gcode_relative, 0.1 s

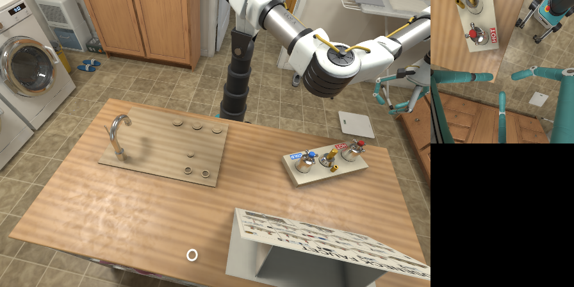R 615 -156 177, 1 0 -100, -9 100 0, 42, tips 0 -27 167, 24 14 168, -24 14 167. Base. Camera 290 -921 698, -23 54 -81, 89 45 5

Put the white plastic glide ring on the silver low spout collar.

G91 G1 X-11.9 Y-20.6 Z4.0 A-0.1 B0.1 C-0.6 S41.7
